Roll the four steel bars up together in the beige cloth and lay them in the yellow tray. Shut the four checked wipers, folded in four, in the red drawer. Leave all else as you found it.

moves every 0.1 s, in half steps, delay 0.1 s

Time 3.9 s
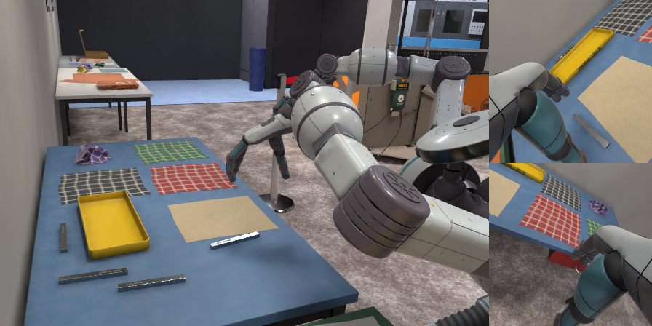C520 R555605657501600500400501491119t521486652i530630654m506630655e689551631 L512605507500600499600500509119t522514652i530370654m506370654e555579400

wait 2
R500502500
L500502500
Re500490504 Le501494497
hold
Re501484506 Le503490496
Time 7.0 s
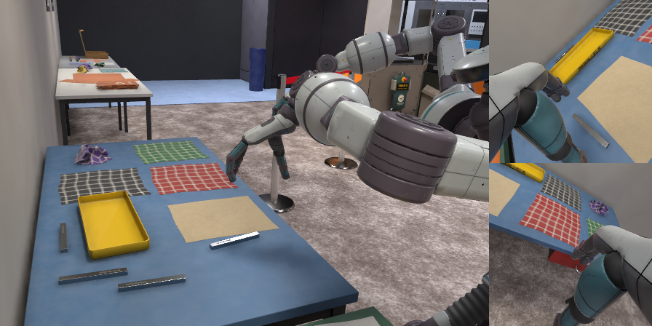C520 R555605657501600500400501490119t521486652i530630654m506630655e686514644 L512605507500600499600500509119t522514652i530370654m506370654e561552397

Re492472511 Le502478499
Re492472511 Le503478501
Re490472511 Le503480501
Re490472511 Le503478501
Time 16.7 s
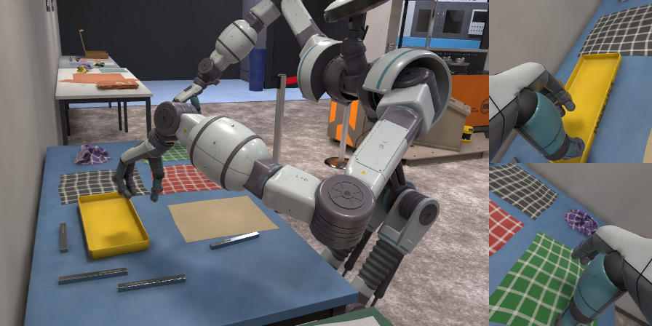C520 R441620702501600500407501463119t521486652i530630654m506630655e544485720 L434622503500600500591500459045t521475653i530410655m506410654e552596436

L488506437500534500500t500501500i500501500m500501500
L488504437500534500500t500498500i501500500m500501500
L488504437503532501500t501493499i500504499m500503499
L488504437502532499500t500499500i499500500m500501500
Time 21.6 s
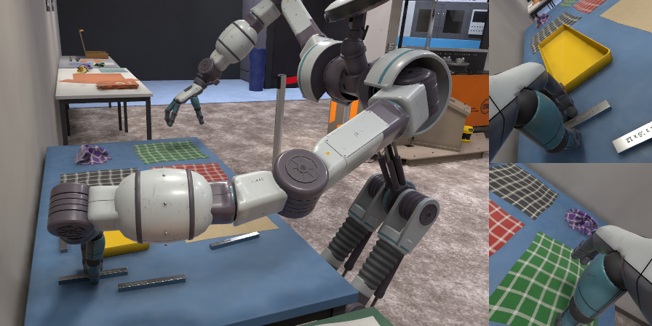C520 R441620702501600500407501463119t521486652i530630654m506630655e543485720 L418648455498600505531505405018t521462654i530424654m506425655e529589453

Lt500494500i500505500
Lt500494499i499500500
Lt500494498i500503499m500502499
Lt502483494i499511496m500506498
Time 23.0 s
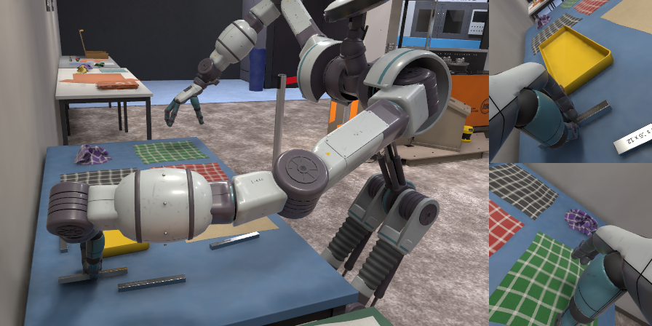C520 R441620702501600500407501463119t521486652i530630654m506630655e544485720 L418647455498600506531506405000t522449651i529430654m505427654e529589452

L502492499t502478491i500519492m501511495
L500488500
L500488500
hold
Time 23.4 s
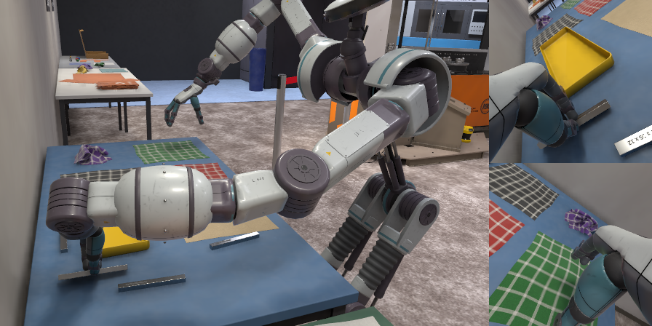C520 R441620702501600500407501463119t521486652i530630654m506630655e543485720 L418645455498600505531506405000t522449651i528430654m505427654e530589452

L500494500
Lt501479491
L500498500
hold
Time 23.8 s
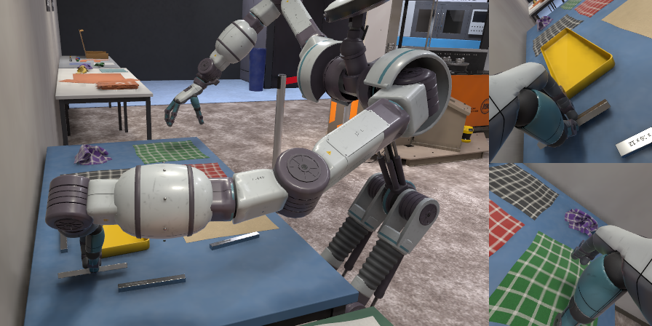C520 R441620702501600500407501463119t521486652i530630654m506630655e544485720 L418644455498600505531506405000t522449651i528430654m505427654e530588452

L500504500
L500506500
L500508500
L500508500
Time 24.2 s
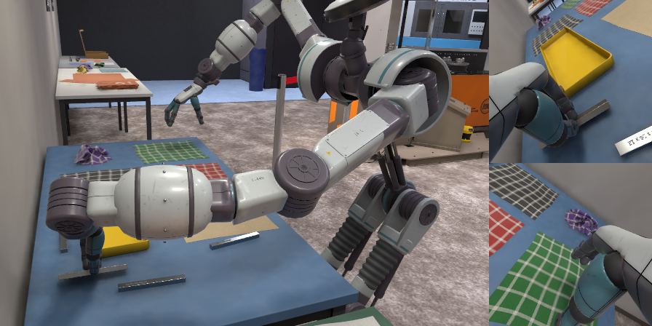C520 R441620702501600500407501463119t521486652i530630654m506630655e543485720 L418646455498600506531506405000t522449651i528430654m505427654e529589452

L500508500t501480491m501512494
L500508500
hold
hold
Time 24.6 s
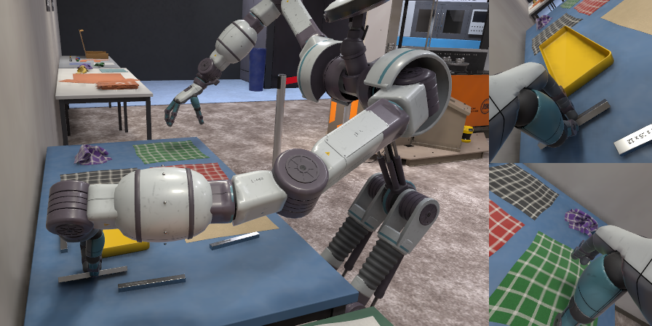C520 R441620702501600500407501463119t521486652i530630654m506630655e543485720 L418647455498600506531506405000t522449651i528430654m506427654e529589453

hold
L502506499t500485494i501515494m501509495
Lt500495498i500505498m500503498
Lt500501500i500499500m500499500
hold
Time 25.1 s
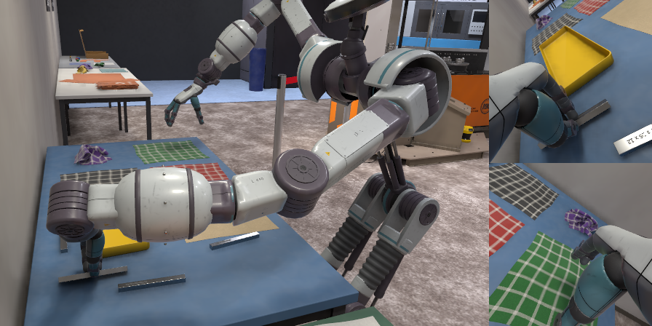C520 R441620702501600500407501463119t521486652i530630654m506630655e543485720 L418647455498600506531506405002t522450651i528430654m506426654e529589452

L500506500i500499500m500499500
Lt500501500i500498500m500498500
Lt500503500i500496500m500496500
Lt500510500i500491500m500493500
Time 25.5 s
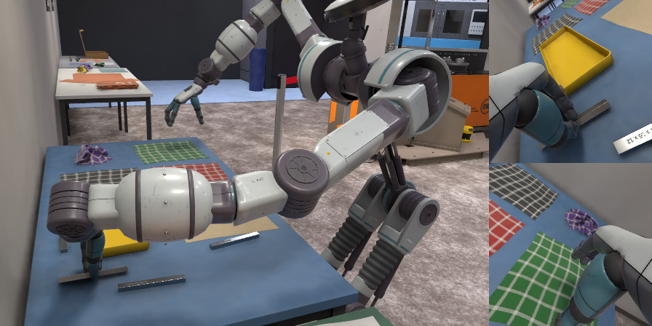C520 R441620702501600500407501463119t521486652i530630654m506630655e543485720 L418647455498600506531506405006t522453651i528428654m506424654e529589452

Lt500516501i501486501m500491500
Lt500521501i501483500m500490500
Lt500514501i501490500m500492500
Lt500506501i501497500m500496500
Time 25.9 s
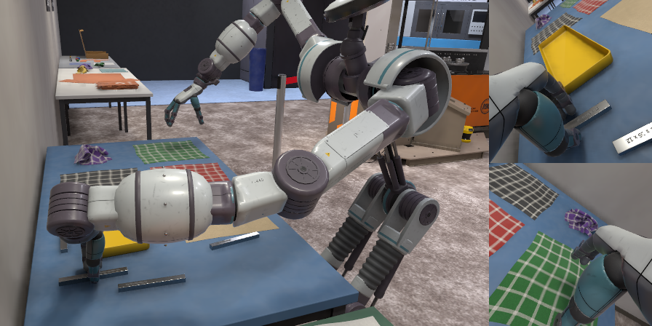C520 R441620702501600500407501463119t521486652i530630654m506630655e543485720 L418648455498600506531506405041t522473653i529410654m506413654e529590453

Lt500500501
hold
hold
Lt500499500
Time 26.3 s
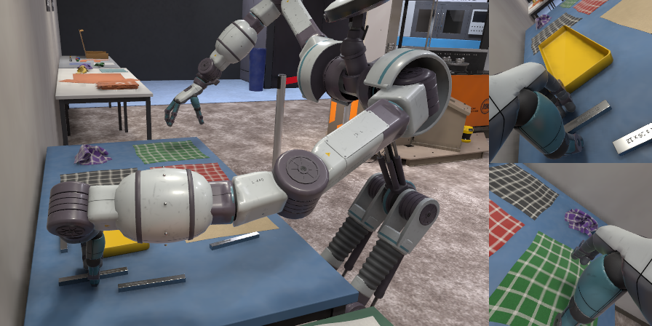C520 R441620702501600500407501463119t521486652i530630654m506630655e543485720 L418648455498600505531506405041t522472653i530411654m506412654e529590453

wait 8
L500480500
L500460500
L500450500
L503458501
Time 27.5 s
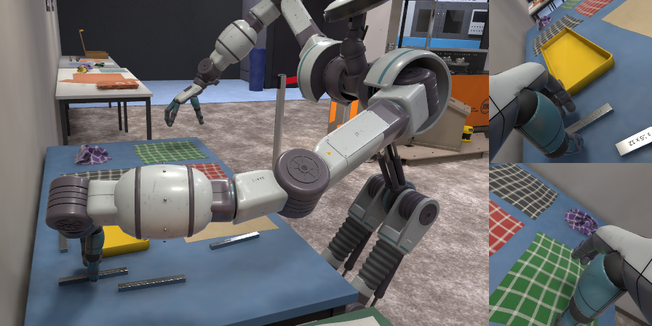C520 R441620702501600500407501463119t521486652i530630654m506630655e543485720 L418642455498600505531506405041t522472653i530411654m506412654e530588451

L500476500
L498492501
hold
hold
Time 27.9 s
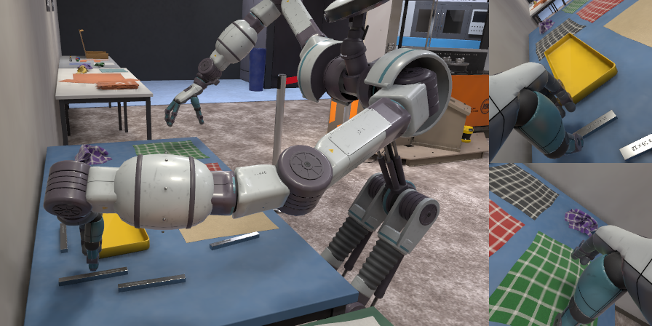C520 R441620702501600500407501463119t521486652i530630654m506630655e543485720 L418638455498600505531506405041t522472653i530411654m506412654e530587450

Li500500501
Lt500504501i499494502m500505498
Lt500517502i497482503m501520484
Lt500530501i494473501m502531463
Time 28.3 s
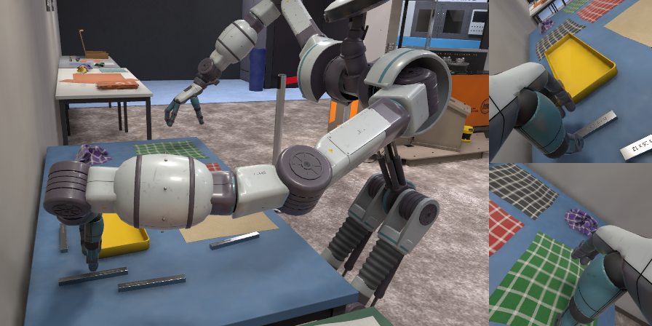C520 R441620702501600500407501463119t521486652i530630654m506630655e543485720 L418637455498600506531506405046t521478655i529403657m506420649e530587450

Lt500533498i493468496m502527452
Lt500525496i495478495m502512463
Lm501503477
Li499496499
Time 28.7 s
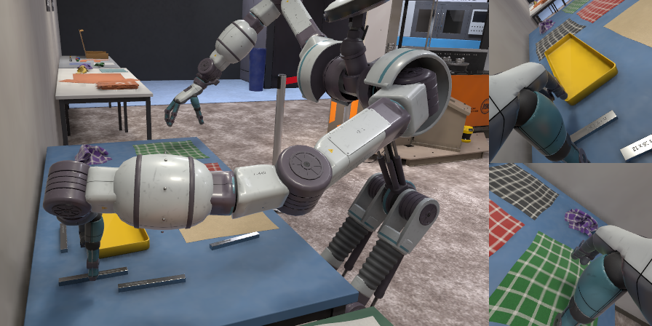C520 R441620702501600500407501463119t521486652i530630654m506630655e543485720 L418637455498600506531506405084t521513652i522371653m508446596e530587450

Lm500500494
Lm500500498
hold
Lt500494502i500507502
Lt500490502i500511502
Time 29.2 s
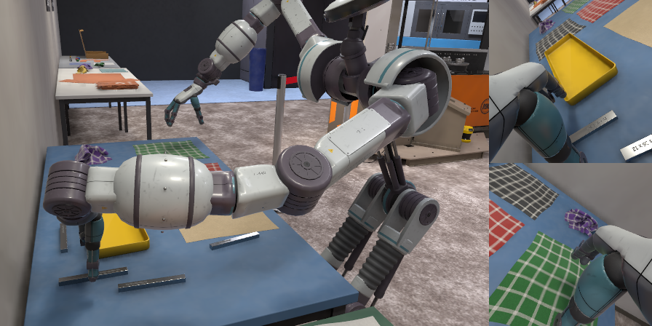C520 R441620702501600500407501463119t521486652i530630654m506630655e543485720 L418638455498600506531506405083t521513652i522372653m508446593e530587450

L500502500498498501500t500488501i500513501
Lt500488500i500511500
L499502498497498499500t500491500i500510500
Lt500491500i500510500
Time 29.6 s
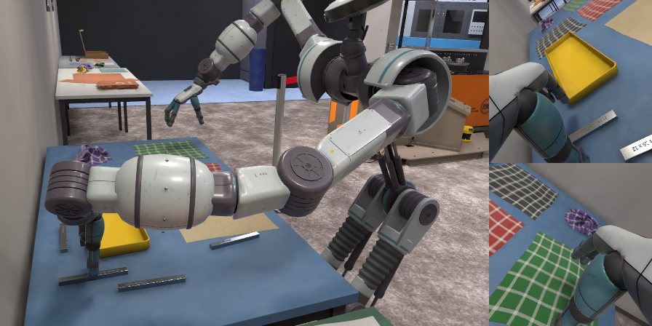C520 R441620702501600500407501463119t521486652i530630654m506630655e543485720 L418638455498600504532504405058t521496654i522390655m508446593e530587450

L498502501t500491499i500511495
L500502500497498499500t500491496i500510490
L499502498t501490489i502509485
L499502498t502490485i502508486e502494495
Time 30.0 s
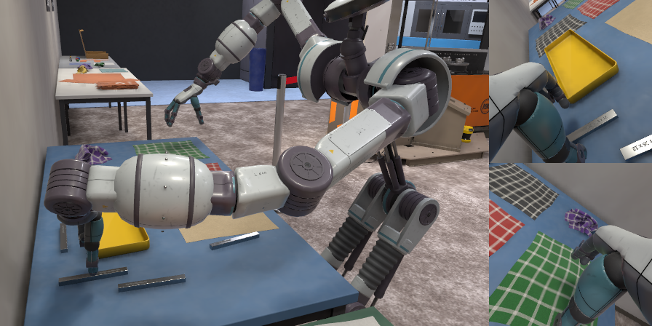C520 R441620702501600500407501463119t521486652i530630654m506630655e543485720 L418638454499600503533503406040t522485649i523403644m508446593e530587450

L498502501498498501500t502492485i502509491e501494493
L500502500497498499500t501493490i502510496e503498496
Lt500492495i501508499
L500502500499498498500t500491498
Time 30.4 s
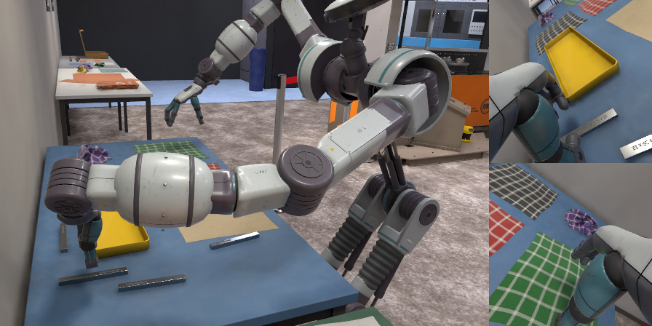C520 R441620702501600500407501463119t521486652i530630654m506630655e543485720 L418639454500600501534501406021t524473634i525416635m508446593e531586449

L497502499498498501500t500500501i500502499m500500499
L497504499498498501500t500505501i500501500m500500499
L500506500t500503499m500499500
L500506500t500497499m500500501
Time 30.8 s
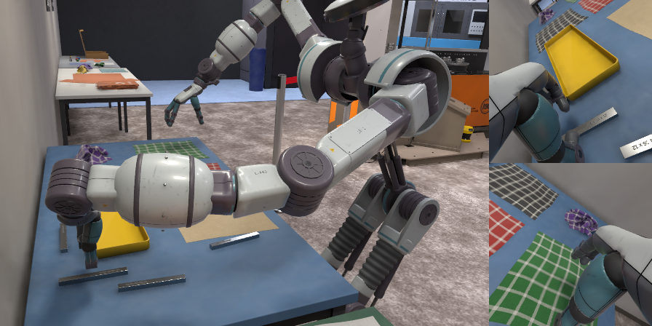C520 R441620702501600500407501463119t521486652i530630654m506630655e544485720 L417639454500600500535501406023t524474634i526417635m508446592e531586449

L500506500t500494499
L500506500t500495500
L500506500t500498499i500502499
L500506500t501493498i501508497m500500497
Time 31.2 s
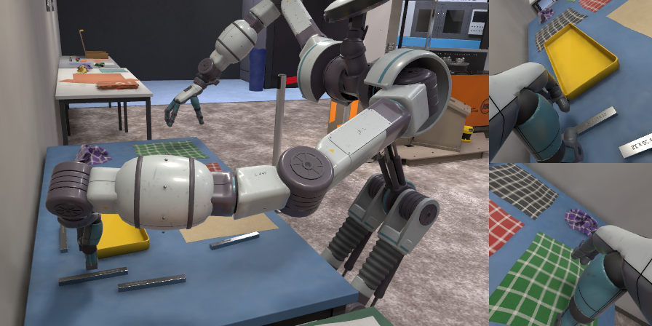C520 R441620702501600500407501463119t521486652i530630654m506630655e544485720 L417641454500600500535501406016t524468633i526418635m508446593e531587449

L500506500t500499500i500500501m500500499
L500508500t500498500i500501500
L500508500t500501501i499496501
L500506500m500500501
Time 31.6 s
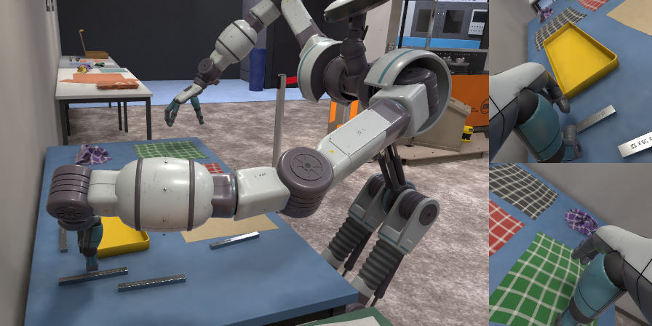C520 R441620702501600500407501463119t521486652i530630654m506630655e544485720 L417642454500600500535501406012t524466633i526420635m508446592e531588450

L500506500
L500506500
L500506500
L500504500
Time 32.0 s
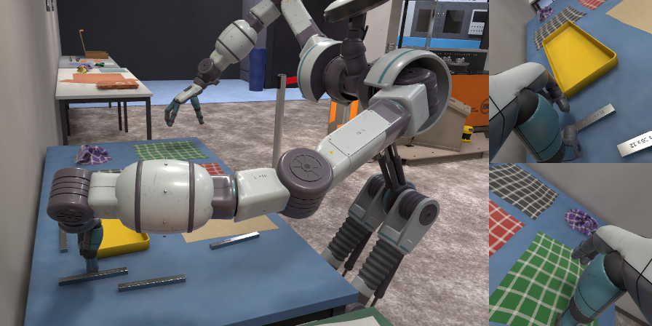C520 R441620702501600500407501463119t521486652i530630654m506630655e544485720 L417644454499600500535501406014t524466633i526418635m508446593e531588450

hold
L500502500
hold
hold
hold
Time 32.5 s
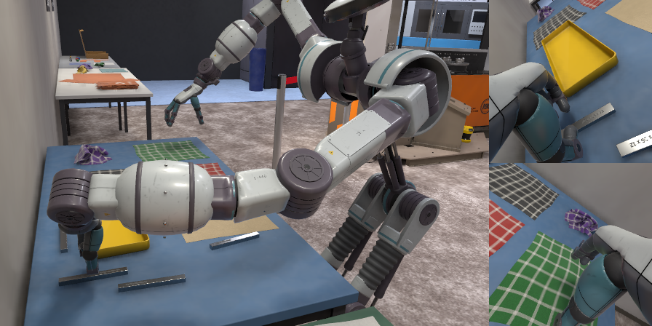C520 R441620702501600500407501463119t521486652i530630654m506630655e544485720 L417644454499600500535501406014t524466633i526418635m508446593e531588450

L497508499
L497518499
L497524499
L496524497
L498520496
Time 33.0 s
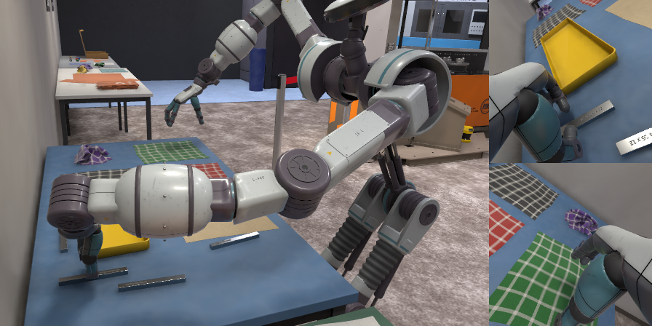C520 R441620702501600500407501463119t521486652i530630654m506630655e543485720 L417648454499600500535501406014t524466633i526418635m508446593e529589452

L499518498
L500514500
L500510500
L500508500
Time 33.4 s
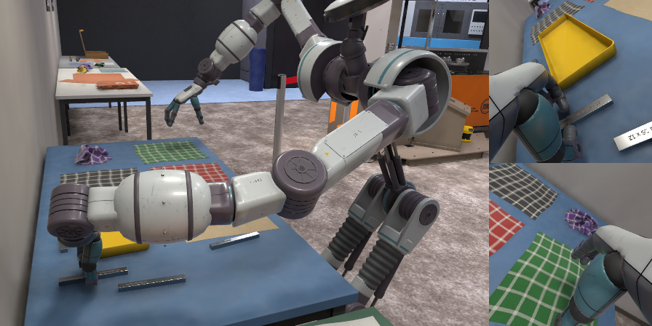C520 R441620702501600500407501463119t521486652i530630654m506630655e544485720 L417651454500600500535501406014t524466633i526418635m508446593e529590453

L498510501
L498510501
L500508500
hold
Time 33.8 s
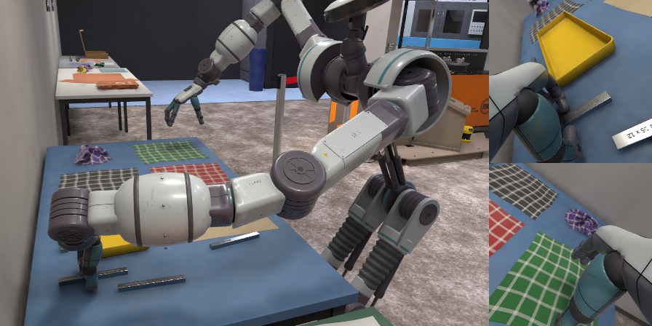C520 R441620702501600500407501463119t521486652i530630654m506630655e544485720 L416653454499600500535501406014t524466633i526418635m508446593e528591454

L500502500
hold
hold
L500502500i500499501
L500504500
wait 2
Lt500497500i500503501
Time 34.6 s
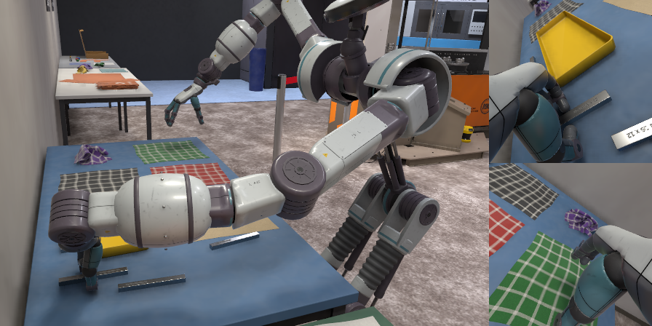C520 R441620702501600500407501463119t521486652i530630654m506630655e544485720 L416654454499600500535501406014t524466633i526418635m508446593e528591454

Lt500495500i500504501
Li501504500
Li501505500
Li501505500
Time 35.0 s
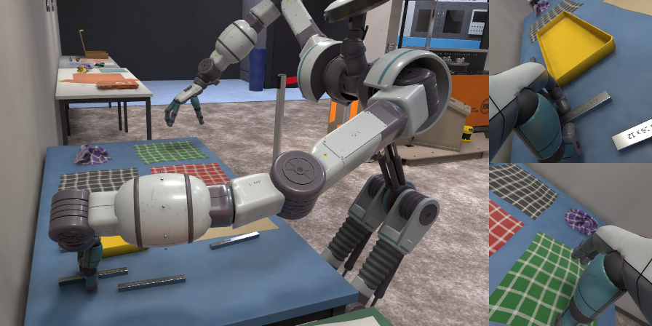C520 R441620702501600500407501463119t521486652i530630654m506630655e543485720 L416654454499600500535501406007t524461633i527423635m508446593e528591454

Lt500499500
Lt499498500i499498500
Lt500497500
Lt500496500
